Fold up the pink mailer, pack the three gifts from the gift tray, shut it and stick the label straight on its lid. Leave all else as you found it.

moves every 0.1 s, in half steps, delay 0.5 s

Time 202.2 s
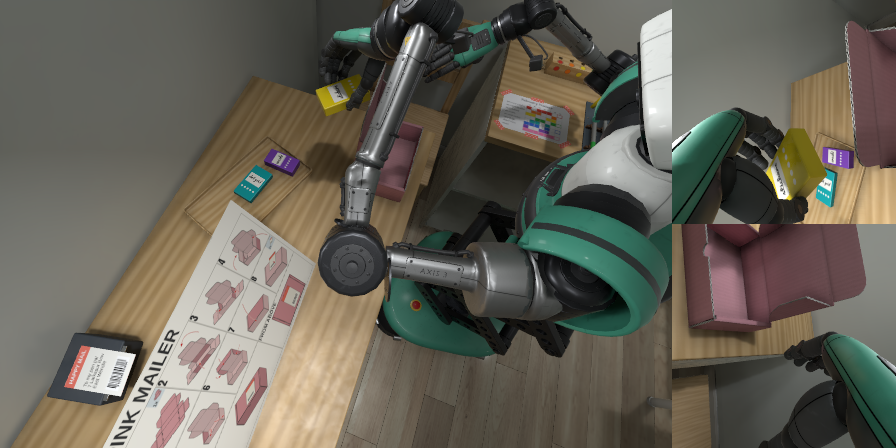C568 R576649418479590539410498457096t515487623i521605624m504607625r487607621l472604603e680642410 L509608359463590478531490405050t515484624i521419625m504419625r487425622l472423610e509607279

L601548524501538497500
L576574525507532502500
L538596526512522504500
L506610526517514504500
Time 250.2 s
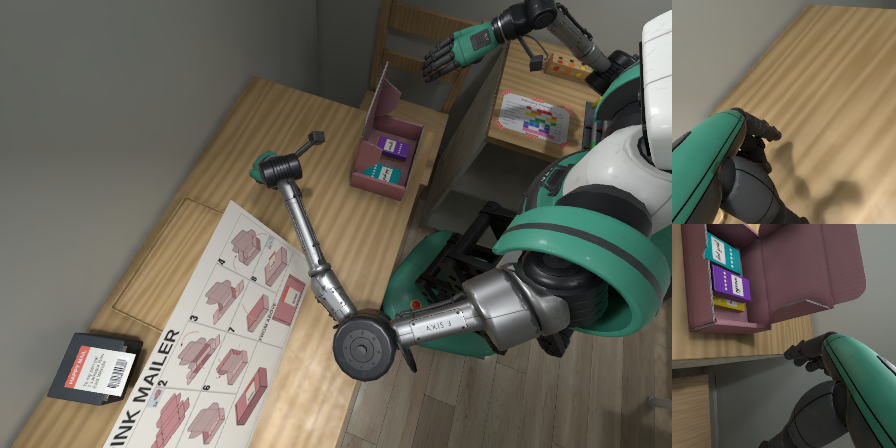C568 R576649418479590539410498457096t515487623i521605624m504607625r487607621l472604603e680642410 L473670346520598507567492426070t515513623i515398625m506457574r490460567l478461560e516630250

hold
hold
hold
hold
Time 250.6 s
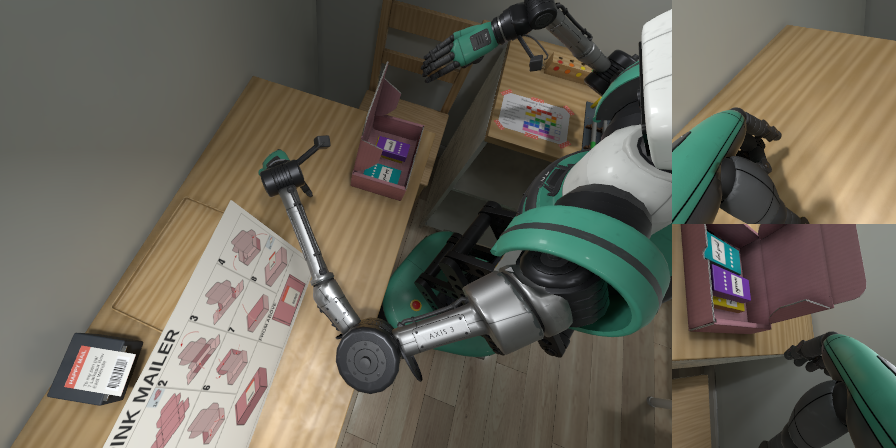C568 R576649418479590539410498457096t515487623i521605624m504607625r487607621l472604603e680642410 L478668347526596512562493422070t515513623i515398625m506457574r490460567l478461560e517630246

Li501496499m500500507r500500502
Li503496499m499495525r500503515l501503507
Li505496499m498470544r498484543l500497531
Lm498448542r497447552l496469547
Lm499448524r498433536l491439535
Lm500468507r500455513l491443513
Lm500483500r501481499
Lr500492499l501488495
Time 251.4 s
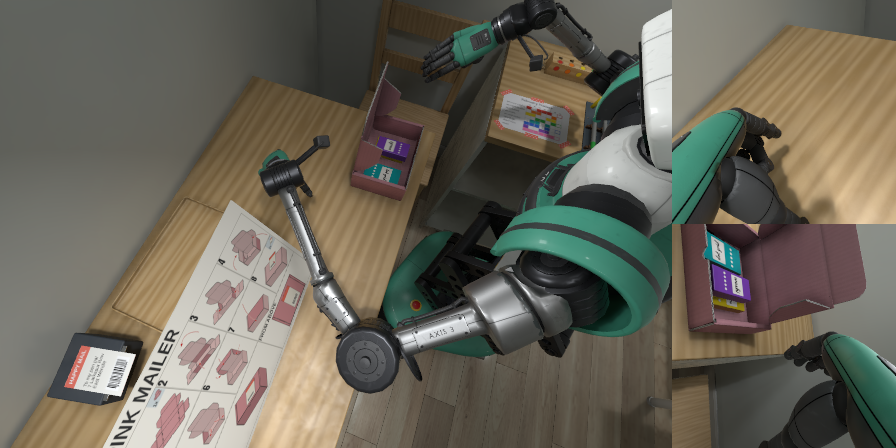C568 R576649418479590539410498457096t515487623i521605624m504607625r487607621l472604603e680642410 L478668347526596512562493422072t515513623i517395624m506455591r490463576l479463564e517630246

Ll502493496 B498499499
B488497497
Ll501498499 B474493494
B460489492
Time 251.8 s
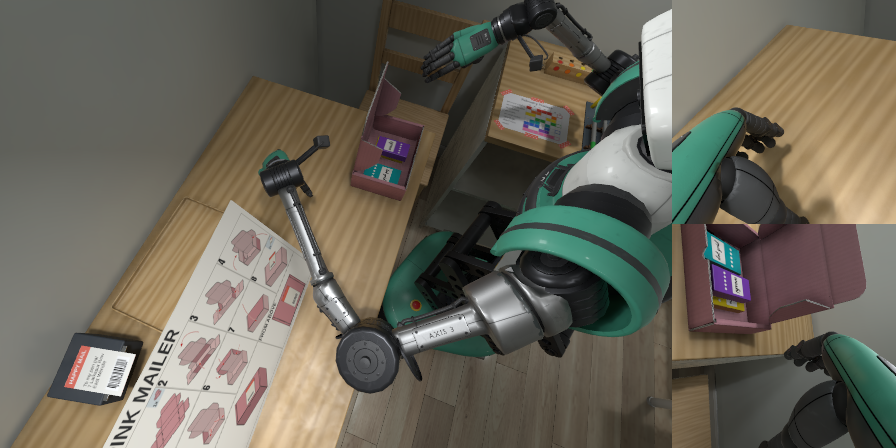C568 R576649418479590539410498457096t515487623i521605624m504607625r487607621l472604603e680642410 L478668347526596512562493422096t515513623i520396625m504400626r488400623l471405607e517630246

Ll500499500 B452486490
B451487489
B459489491
B473493494
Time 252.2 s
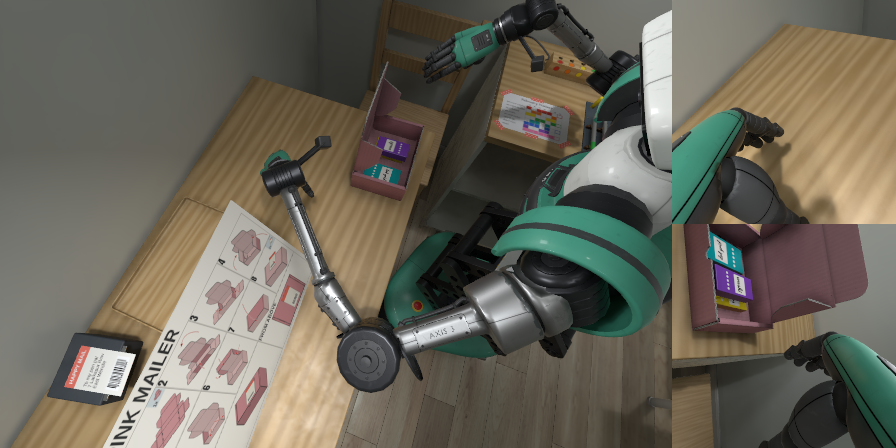C568 R578650418480590539410498457096t515487623i521605624m504607625r487607621l472604603e682642409 L480669347527596512562492422096t515513623i520396625m504394625r488393622l472396602e518630246

Ll500499500 B489497498
hold
hold
hold
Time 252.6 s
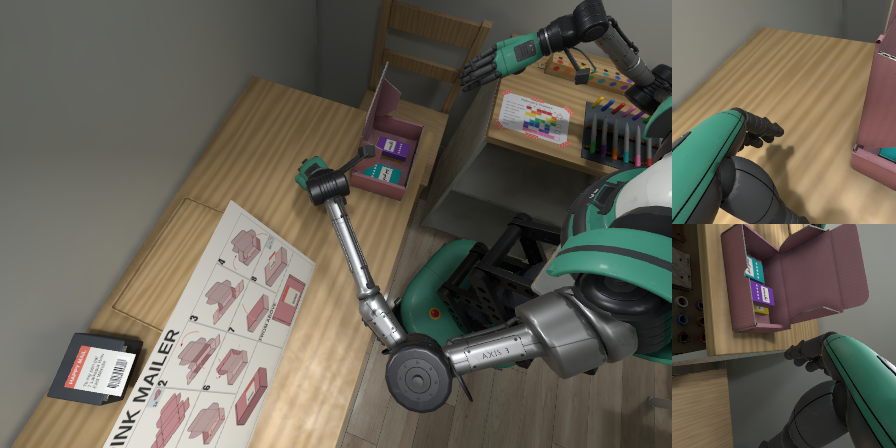C568 R602648409480590540408498460096t515487623i521605624m504607625r487607621l472604603e703642399 L502667341526596511559493420096t515513623i520396625m504394625r488393622l472396602e534630241

hold
hold
hold
hold
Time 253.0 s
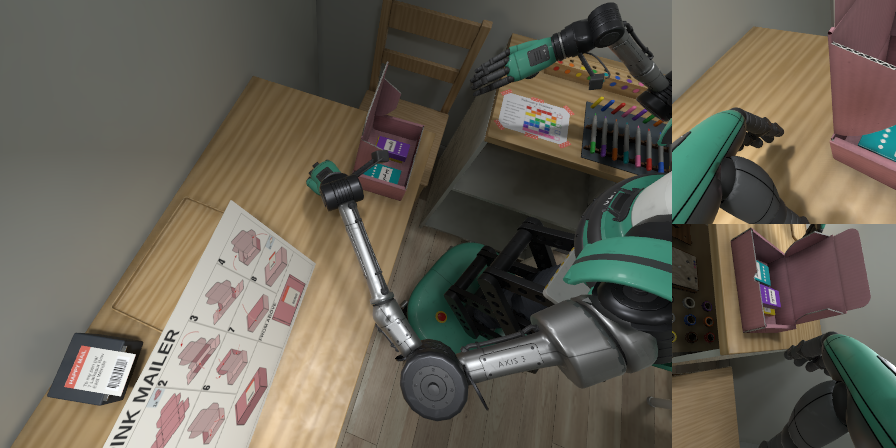C568 R606649407481590540408498460096t515487623i521605624m504607625r487607621l472604603e711642395 L505668340527596511559493420096t515513623i520396625m504394625r488393622l472396602e540630238

hold
hold
R499496498t500501500m500499500r500498500l500499501 L501500497501502497500
R481484491496504500500t500506502i500494501m500494500r500493500l500495503 L494508487513506486500
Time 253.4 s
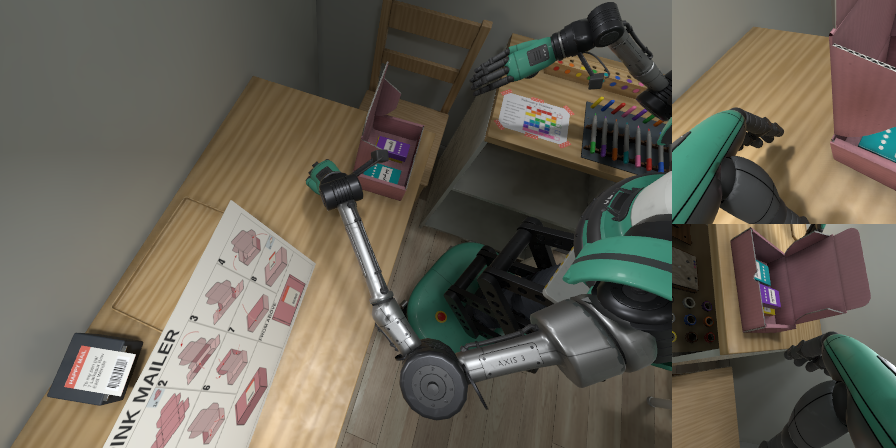C568 R606649407481590540408498460096t515487623i521605624m504607625r487607621l472604603e710642395 L505668340527596511559493420096t515513623i520396625m504394625r488393622l472396602e540630238

R458472483492510501500t500511501i500489501m500488500r500487500l500491505 L492518477525512472500
R434456474487514501500t500516501i500488501m500488500r500487500l500492504 L511524484529520472500
R419444467483516501500i500489500m500488500r500487500l500491504 L532524499524524481500
R413438465482518503500t500510500i500489500m500488500r500487500l500491502 L531516506516516491500
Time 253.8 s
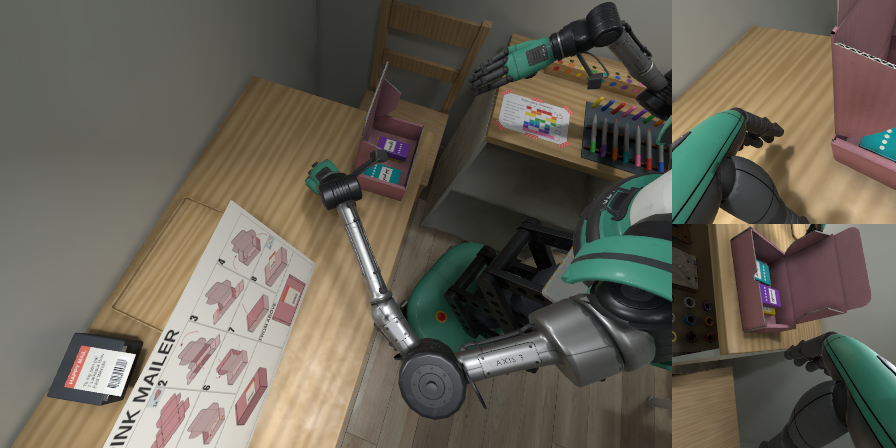C568 R606649407481590540408498460096t515487623i521605624m504607625r487607621l472604603e710642395 L505668340527596511559493419096t515513623i520396625m504394625r488393622l472396602e540630238

R413440464484518503500t500511500i500490500m500488500r500487500l500489502e371490508
R411440460485520504500t500513500i500489500m500488500r500488500l500488500
R409442456485520506500t500511500i500489500m500488500r500489500l500488500
R411444455488520507500t500510500i500489500m500489500r500495500l500491500
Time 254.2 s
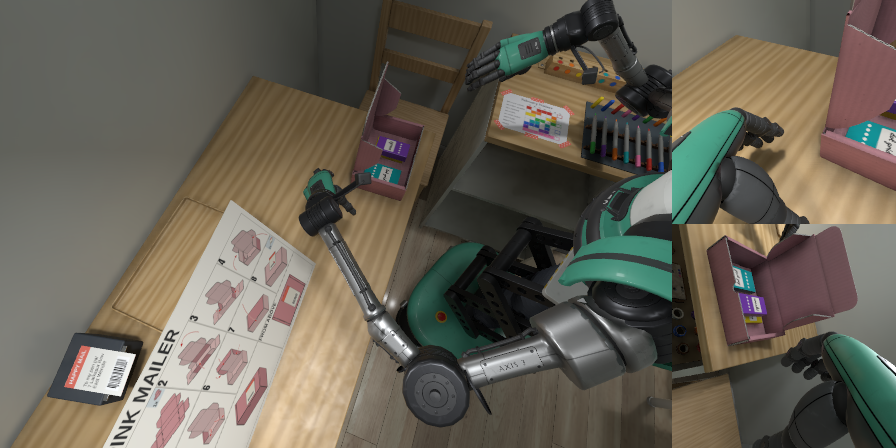C568 R596642403483592535405495468078t515501625i521593626m504594625r488593621l472595607e699643399 L507671338544587522548497413096t515513623i520396625m504394625r488393622l472395602e542632236

R412446453488522507500t500502500i500494500m500495500r500496500
R412446453488522507500t500503500i500496500m500497500
R412448453486522508500i500497499
R410456452486524508500t500511498i500493499m500496499e423452468
